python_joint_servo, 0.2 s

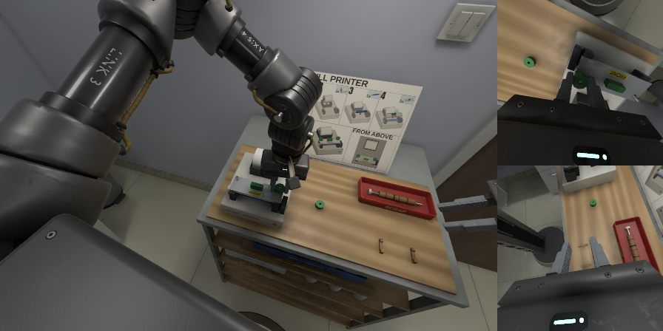R joints 103 57 -108 103 -48 38 -128, 498 -247 200, -9 70 -71, 99 13 0, 36. L joints 117 8 -130 111 -48 13 -156, 472 108 120, 0 0 -100, -27 96 0, 26. Torso joints 733. Base. Camera 121 34 607, 60 29 -75, 44 -90 0
right.servo_j([1.803, 0.992, -1.886, 1.806, -0.830, 0.665, -2.236])
right.gripper.move(0.036)
left.servo_j([2.035, 0.141, -2.277, 1.945, -0.830, 0.220, -2.718])
left.gripper.move(0.026)
torso.move(0.733)
base.move(0.000, 0.000, 0.000)

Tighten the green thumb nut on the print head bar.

right.servo_j([1.803, 0.993, -1.886, 1.807, -0.830, 0.665, -2.236])
left.servo_j([2.039, 0.140, -2.274, 1.947, -0.833, 0.223, -2.719])
left.gripper.move(0.014)
